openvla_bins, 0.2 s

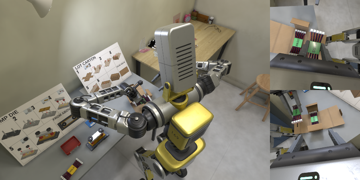R 157 -36 1226, -69 67 27, -41 -67 62, 88. L 55 67 1149, 54 36 76, 44 66 -61, 39. Base. Camera 991, -1 -68 -74

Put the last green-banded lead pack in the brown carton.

128 128 128 128 128 128 205 133 127 129 128 131 133 62 128 128 128
